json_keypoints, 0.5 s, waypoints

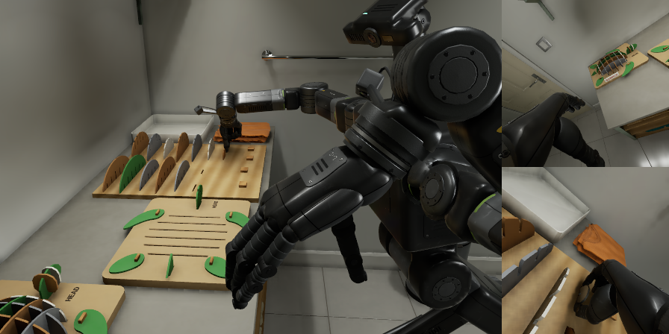R 402 -719 831, 0 -3 -100, -18 -98 3, 20, tips 16 21 124, 15 69 126, 7 44 74, -10 40 66, -21 39 60. L 377 471 1110, 0 0 -100, -100 0 0, 96, tips 15 12 123, 21 -106 124, 4 -106 125, -13 -107 122, -28 -104 102. Base. Camera 454 799 1362, -9 -92 -38, -100 10 -1
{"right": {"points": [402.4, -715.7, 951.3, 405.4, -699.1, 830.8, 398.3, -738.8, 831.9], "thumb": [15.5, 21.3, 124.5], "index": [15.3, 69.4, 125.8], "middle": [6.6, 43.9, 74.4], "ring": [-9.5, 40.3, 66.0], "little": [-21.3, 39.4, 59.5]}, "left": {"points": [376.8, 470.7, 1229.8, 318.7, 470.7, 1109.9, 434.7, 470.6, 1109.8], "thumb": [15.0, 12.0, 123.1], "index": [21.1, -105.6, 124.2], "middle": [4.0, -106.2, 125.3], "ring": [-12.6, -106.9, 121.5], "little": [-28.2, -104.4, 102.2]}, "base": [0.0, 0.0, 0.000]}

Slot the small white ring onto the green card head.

{"right": {"points": [405.8, -704.6, 995.5, 406.9, -695.5, 875.2, 403.5, -719.9, 875.8], "thumb": [15.5, 29.3, 122.5], "index": [16.3, 60.7, 123.4], "middle": [6.7, 44.0, 69.2], "ring": [-9.5, 40.3, 60.9], "little": [-20.3, 40.4, 55.4]}, "left": {"points": [376.9, 470.6, 1229.8, 318.8, 470.5, 1109.9, 434.8, 470.5, 1109.8]}}
